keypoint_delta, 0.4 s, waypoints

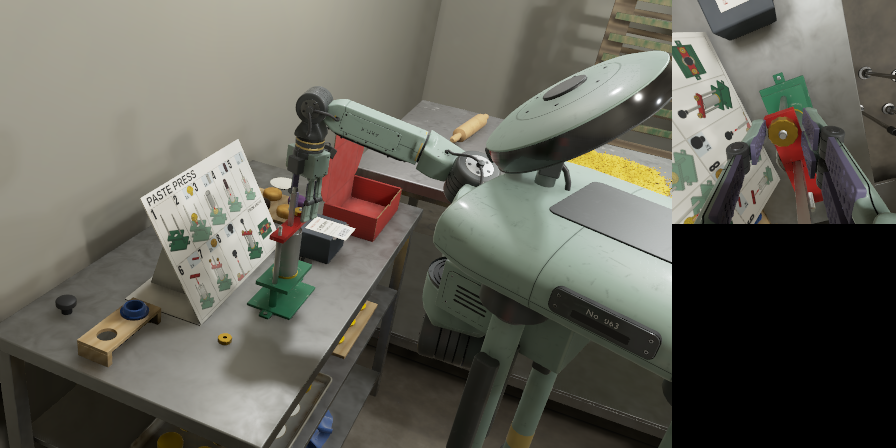R 9 659 1311, -1 100 0, 75 0 -66, 37. Base. Camera 1654, 6 46 88, 99 -13 0

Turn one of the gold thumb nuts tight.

R500501500486499455514499545 B500500500
